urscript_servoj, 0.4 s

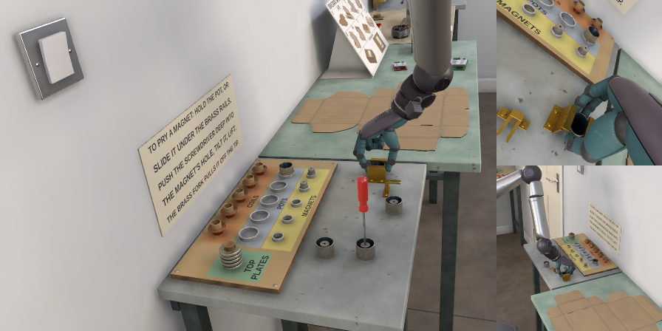R joints 13 67 -28 102 -60 -46 42, 496 -218 13, 0 0 -100, 100 9 0, 26, tips 15 26 124, 24 67 125, 6 68 125, -10 40 64, -21 39 57. Torso joints 787. Base. Camera 242 772 554, 46 -77 -44, -88 -44 -15
servoj([0.2341, 1.1677, -0.4930, 1.7859, -1.0413, -0.8081, 0.7367])
rq_move(185)
set_thumb([0.015, 0.026, 0.124])
set_index([0.024, 0.067, 0.125])
set_middle([0.006, 0.068, 0.125])
set_ring([-0.010, 0.040, 0.064])
set_little([-0.021, 0.039, 0.057])
set_torso([0.787])
set_base([0.000, 0.000, 0.0000])

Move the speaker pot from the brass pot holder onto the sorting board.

servoj([0.2176, 1.1801, -0.4713, 1.6956, -1.0821, -0.7452, 0.8269])
rq_move(225)
set_thumb([0.016, 0.034, 0.122])
set_index([0.023, 0.061, 0.124])
set_middle([0.006, 0.064, 0.124])
set_ring([-0.010, 0.040, 0.059])
set_little([-0.020, 0.040, 0.054])
set_base([0.000, 0.000, -0.0004])
